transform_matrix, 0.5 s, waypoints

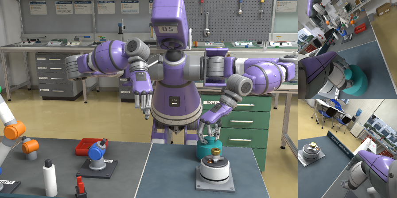R 546 -64 209, 0 0 -100, 97 25 0, 22, tips 15 21 124, 15 72 126, 6 43 74, -10 40 66. L 443 154 81, 0 0 -100, -50 87 0, 29, tips 15 -25 124, 23 -69 125, 6 -69 125, -10 -41 58. Base. Camera 1545 90 558, -95 -14 -29, -14 99 -1
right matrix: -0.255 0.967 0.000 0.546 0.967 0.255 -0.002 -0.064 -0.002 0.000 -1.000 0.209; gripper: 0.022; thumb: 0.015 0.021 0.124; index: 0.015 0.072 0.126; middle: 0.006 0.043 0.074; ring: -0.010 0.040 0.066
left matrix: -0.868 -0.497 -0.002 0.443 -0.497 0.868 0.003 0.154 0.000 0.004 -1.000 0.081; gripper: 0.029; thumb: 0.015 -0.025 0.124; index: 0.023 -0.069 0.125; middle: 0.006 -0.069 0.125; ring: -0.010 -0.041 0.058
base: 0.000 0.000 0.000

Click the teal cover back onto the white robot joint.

right gripper: 0.021; index: 0.015 0.072 0.125; middle: 0.006 0.044 0.074; ring: -0.010 0.041 0.066
left matrix: -0.750 -0.662 -0.001 0.458 -0.662 0.750 0.003 0.154 -0.001 0.003 -1.000 0.175; gripper: 0.014; thumb: 0.016 -0.049 0.116; index: 0.022 -0.057 0.122; middle: 0.006 -0.058 0.121; ring: -0.010 -0.042 0.056
